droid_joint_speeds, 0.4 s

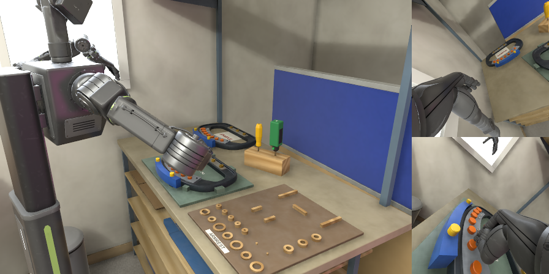R joints 31 64 -65 111 107 -27 -55, 400 -143 62, 4 34 -94, 38 87 33, 0, tips 18 37 68, 15 39 104, 5 37 62, -9 34 56, -19 33 51. L joints -67 79 95 128 86 -81 27, 384 400 367, 0 0 -100, -100 0 0, 81, tips 13 10 103, 18 -89 104, 3 -90 105, -11 -90 102, -24 -88 86. Torso joints 770. Base. Camera -292 -1077 609, 62 71 -33, 75 -66 -2

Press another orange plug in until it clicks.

[0.04, -0.18, -0.10, -0.05, -0.31, 0.06, 0.27, 1.00, 0.000, 0.000, 0.000, 0.000, -0.006, 0.000, 0.000, 0.000, 0.000, 0.000, 0.000, 0.000, 0.000, 0.000, 0.000, 0.00, 0.00, 0.00, 0.00, 0.00, 0.00, 0.00, 0.00, 0.000, 0.000, 0.000, 0.000, 0.000, 0.000, 0.000, 0.000, 0.000, 0.000, 0.000, 0.000, 0.000, 0.000, 0.000, 0.001, 0.000, 0.000, 0.000]
